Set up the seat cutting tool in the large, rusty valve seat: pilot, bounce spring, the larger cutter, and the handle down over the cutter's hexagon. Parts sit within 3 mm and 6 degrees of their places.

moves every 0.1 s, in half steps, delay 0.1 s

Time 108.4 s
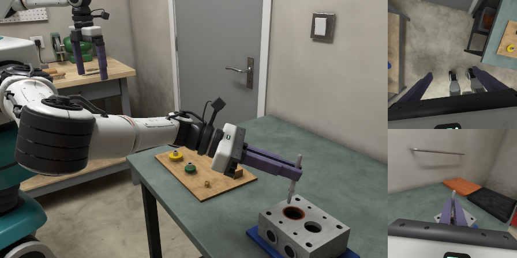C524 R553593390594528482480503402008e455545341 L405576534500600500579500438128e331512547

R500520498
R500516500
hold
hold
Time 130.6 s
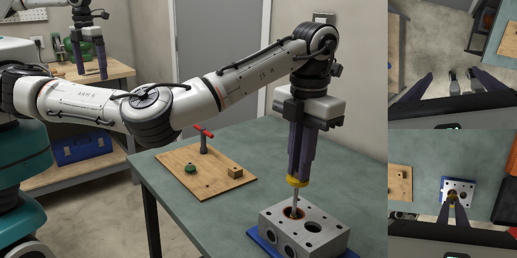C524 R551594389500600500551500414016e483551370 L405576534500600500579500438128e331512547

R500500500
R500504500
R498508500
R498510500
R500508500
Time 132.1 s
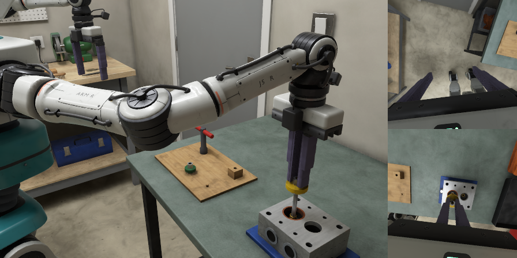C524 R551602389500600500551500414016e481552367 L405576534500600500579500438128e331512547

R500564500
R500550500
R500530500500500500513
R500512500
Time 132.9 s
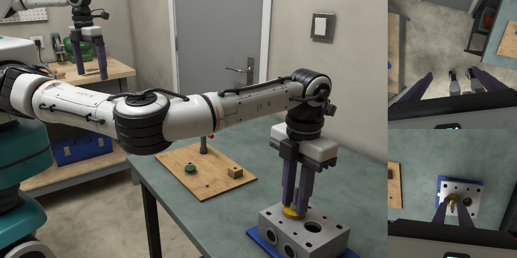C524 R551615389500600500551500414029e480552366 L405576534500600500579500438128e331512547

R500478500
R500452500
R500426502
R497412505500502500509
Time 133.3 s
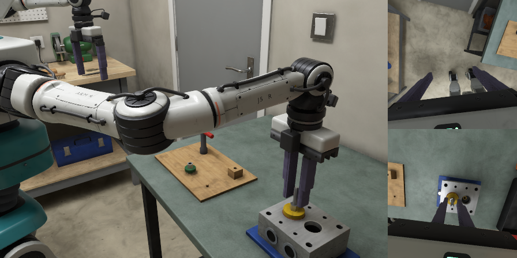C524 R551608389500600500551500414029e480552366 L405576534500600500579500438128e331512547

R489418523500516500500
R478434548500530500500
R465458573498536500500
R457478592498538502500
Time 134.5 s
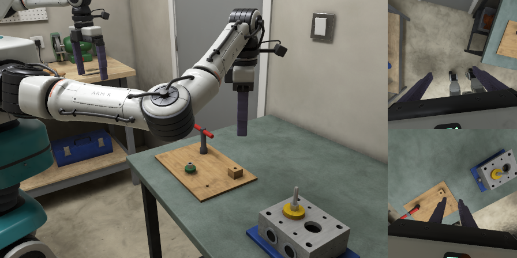C524 R528591441500600500482500402038e488555383 L405576534500600500579500438128e331512547

R452508603502538502500e513496559
R453510601500538502500e512482561
R455510600500538502500e510474561
R453514603502536500500e506476564
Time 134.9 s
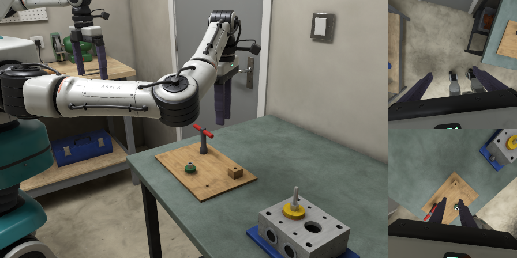C524 R516594466500600499452499412038e491552400 L405577534500600500579500438128e331512547

R455518600502536500500e503486569
R456526596502538500500
R463542582502538502500
R471554564502538502500
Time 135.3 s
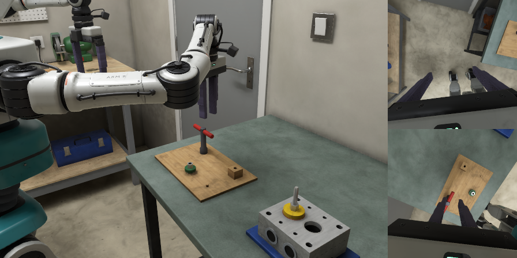C524 R507598484500600499432500427038e491551412 L405577534500600500579500438128e331512547

R485550534502538500500
R496536511502534500500
R500520500502522500500
R500506500
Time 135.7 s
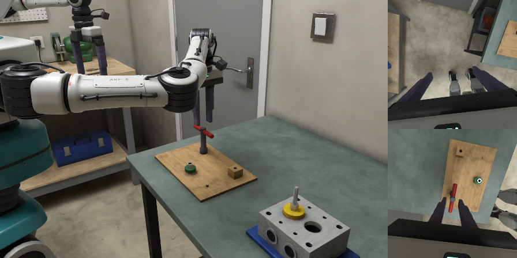C524 R504608491500600500415500447038e490555419 L405576534500600500579500438128e331512547

R500500500500500500500
hold
hold
R500516500
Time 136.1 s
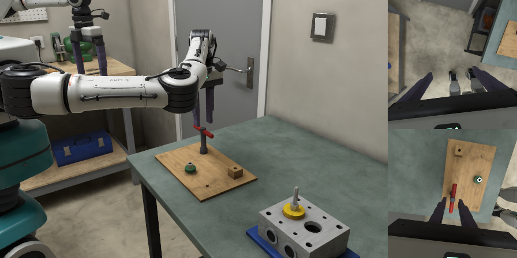C524 R504608491500600500415500448038e490556419 L405576534500600500579500438128e331512547

R500532500
R502542500
R502542500
R500536500
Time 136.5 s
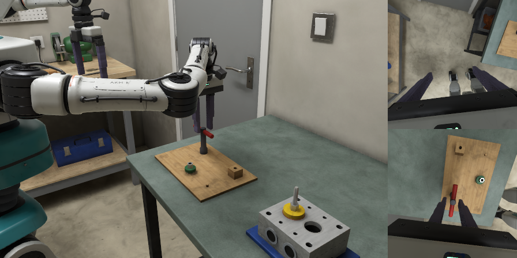C524 R505616491500600500415500448038e490559418 L405576534500600500579500438128e331512547

R498524500
R500512500
R500504500
hold
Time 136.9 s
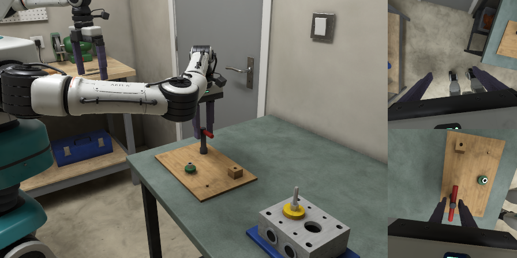C524 R504619491500600500415500448038e490561418 L405576534500600500579500438128e331512547

R500500500500500500462
hold
hold
hold
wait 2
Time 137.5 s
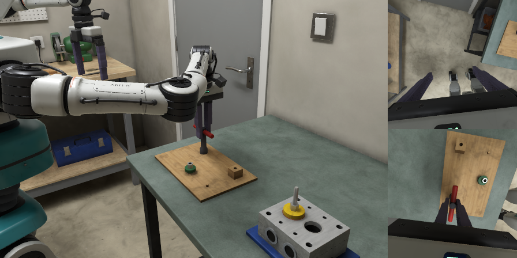C524 R505619491500600500415500448019e490561418 L405576534500600500579500438128e331512547

hold
hold
R500476500
R500450500
R500420500e503460505
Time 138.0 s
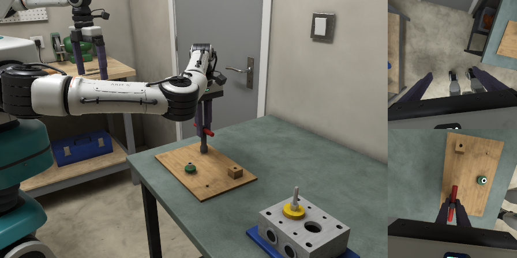C524 R505616491500600500415500448019e490560418 L405577534500600500579500438128e331512547

R500404498
R510404481
R519418459e503458475
R530436432e505462448
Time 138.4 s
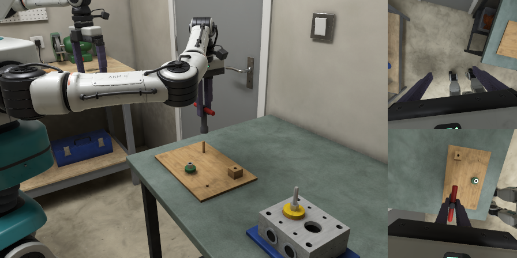C524 R506597488500600500415500448019e491552418 L405576534500600500579500438128e331512547

R537452412e504468427
R544466402e501476422
R545472402e495484421
R545480400
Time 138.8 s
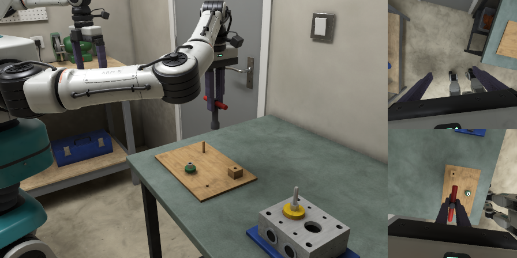C524 R515587469500600500415500448019e491545404 L405577534500600500579500438128e331511547

R547480399
R547480397
R547482397
R547482399
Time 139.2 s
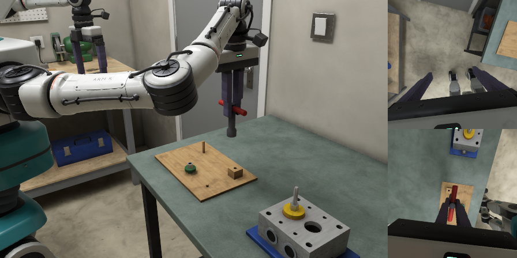C524 R526583444500600501415500448019e489545386 L405576534500600500579500438128e331512547

R545482400
R545482400500502498500e484490456
R547482399e483482461
R547484399e485482469
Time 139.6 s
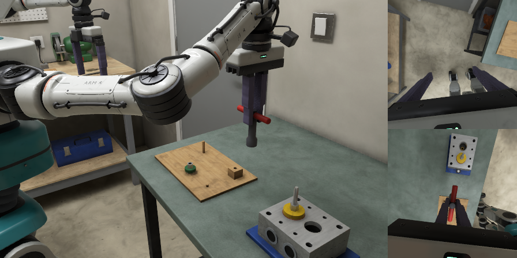C524 R536579422500600501414500449019e485543376 L405576534500600500579500438128e331512547

R547486397e489484478
R547486397e490484484
R545490402
R540498413
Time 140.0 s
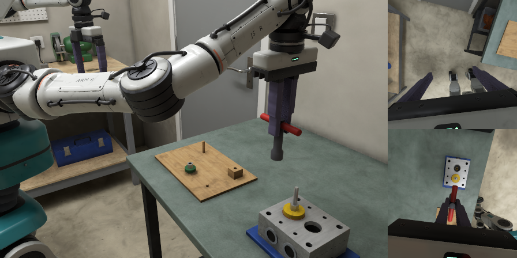C524 R545577402500600501414500449019e483541373 L405576534500600500579500438128e331512547

R533506429
R521514458
R509518484
R503514497
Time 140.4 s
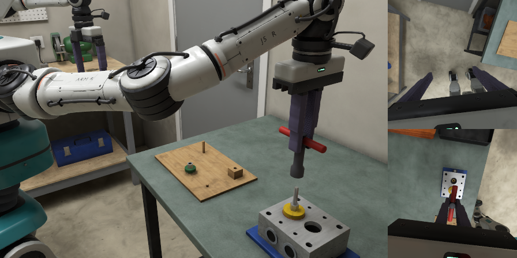C524 R551580389500600500414500449019e483541372 L405577534500600500579500438128e331512547

hold
hold
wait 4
R500502500
R502508502
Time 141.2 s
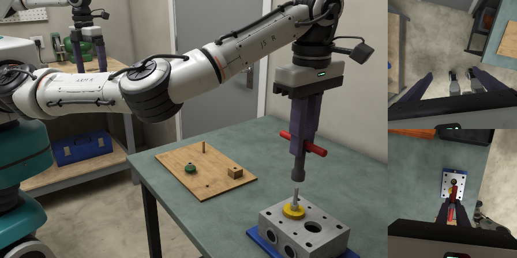C524 R551581389500600500414500449019e483541372 L405576534500600500579500438128e331512547

R502510502
R500510502
R498508500
R500508500
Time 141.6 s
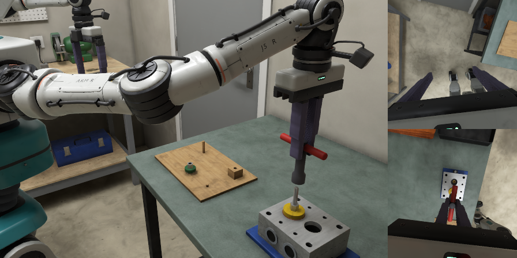C524 R552583390500600500414500449019e483542372 L405576534500600500579500438128e331512547

R500508500
R500510500
R500510500
R500508500
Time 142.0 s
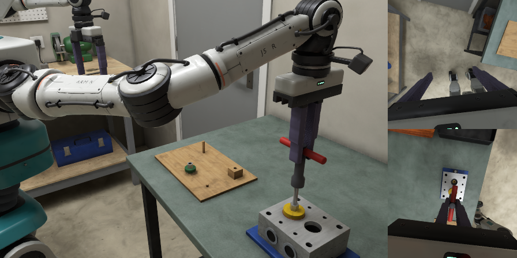C524 R552585389500600500414500449019e483543371 L405576534500600500579500438128e331512547

R498508500
R498508500
R500510500
R500510500
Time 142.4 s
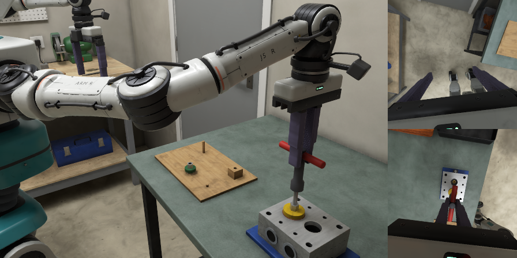C524 R551587390501600500414500449019e482544370 L405576534500600500579500438128e331512547

R500508500
R500508500
R500508500
R500508500
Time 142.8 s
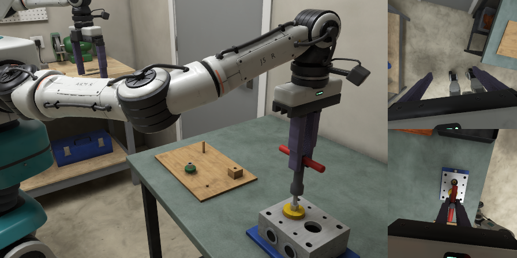C524 R552590389500600500414500449019e482544370 L405576534500600500579500438128e331512547

hold
hold
hold
R498516500
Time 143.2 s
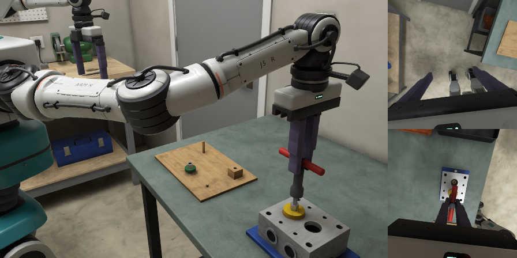C524 R552591389500600500414500449019e482545369 L405576534500600500579500438128e331512547

R498534500
R500536498
R500526500
R500520500
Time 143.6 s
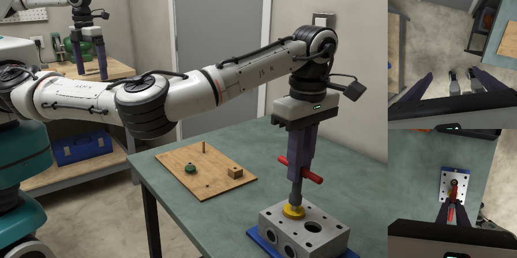C524 R552597389500600500414500449019e481547367 L405576534500600500579500438128e331512547

R500518500
R500510500
R500502500
hold
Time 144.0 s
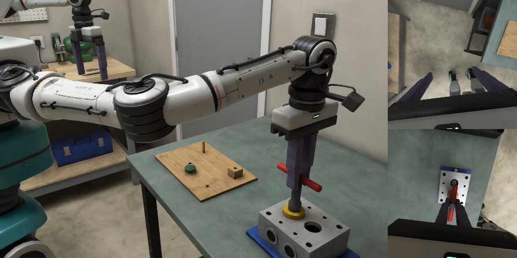C524 R551600389500600500414500449019e481547367 L405576534500600500579500438128e331512547

hold
hold
R498502498500500500529
hold
hold
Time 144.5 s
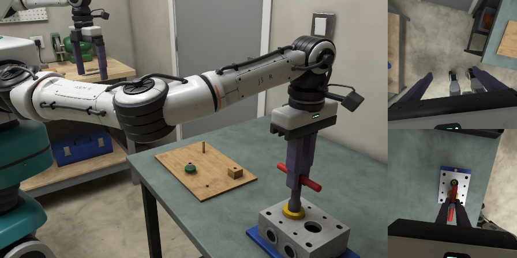C524 R551600389501600500414500449019e481547367 L405576534500600500579500438128e331512547

hold
hold
hold
R500496502
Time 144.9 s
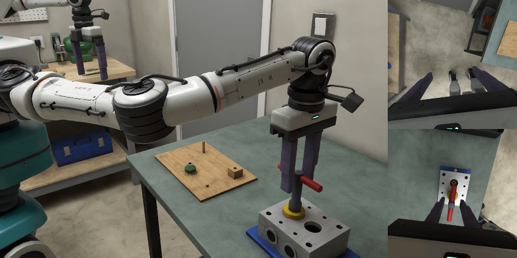C524 R551600389500600500414500449048e481547367 L405576534500600500579500438128e331512547

R500476500
R500450500
R500424500
R500414500
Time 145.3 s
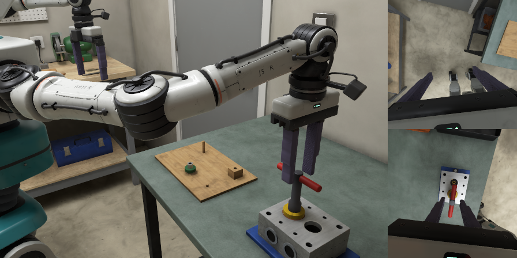C524 R551593389500600500414500449048e481546368 L405576534500600500579500438128e331512547

R500430500
R500454500e506472517
R500478500e504482509
R500492500
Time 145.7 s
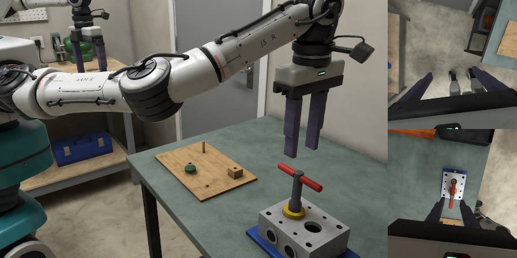C524 R551579389500600500414501449048e483540373 L405577534500600500579500438128e331512547

hold
hold
hold
hold
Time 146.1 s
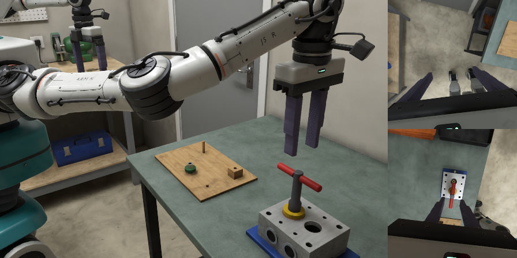C524 R551579389500600500414500449048e483540373 L405576534500600500579500438128e331512547

hold
hold
hold
hold
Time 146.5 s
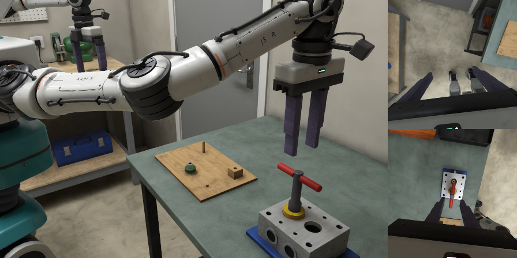C524 R551579389500600500414500449048e483540373 L405576534500600500579500438128e331512547

done
